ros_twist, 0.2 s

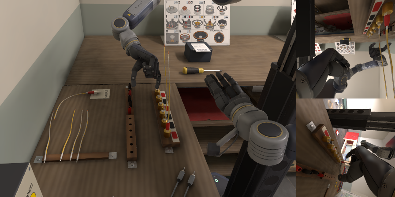R 363 -114 107, 20 76 -61, -97 25 0, 43, tips 15 7 125, 15 87 126, 7 44 74, -10 40 66, -21 39 60. L 205 33 196, 34 -82 46, 48 57 66, 0, tips 15 -41 123, 22 -51 126, 4 -50 125, -12 -51 122, -27 -53 109. Base. Camera 466 542 493, -14 -82 -56, -99 15 3

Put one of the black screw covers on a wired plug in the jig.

right_twist: {linear: {x: 0.034, y: -0.119, z: -0.039}, angular: {x: -0.03, y: 0.01, z: 0.24}}
right_gripper: {position: 0.028}
right_thumb: {thumb_x: 0.000, thumb_y: 0.043, thumb_z: 0.001}
right_index: {index_x: 0.000, index_y: -0.043, index_z: 0.000}
right_middle: {middle_x: 0.000, middle_y: 0.000, middle_z: 0.000}
right_ring: {ring_x: 0.000, ring_y: 0.000, ring_z: 0.000}
right_little: {little_x: 0.000, little_y: 0.000, little_z: 0.000}
left_twist: {linear: {x: 0.000, y: 0.000, z: 0.000}, angular: {x: 0.00, y: 0.00, z: 0.00}}
left_gripper: {position: 0.000}
left_thumb: {thumb_x: 0.000, thumb_y: 0.000, thumb_z: 0.000}
left_index: {index_x: 0.000, index_y: 0.000, index_z: 0.000}
left_middle: {middle_x: 0.000, middle_y: 0.000, middle_z: 0.000}
left_ring: {ring_x: 0.000, ring_y: 0.000, ring_z: 0.000}
left_little: {little_x: 0.000, little_y: 0.000, little_z: 0.000}
cmd_vel: {linear: {x: 0.000, y: 0.000}, angular: {z: 0.00}}
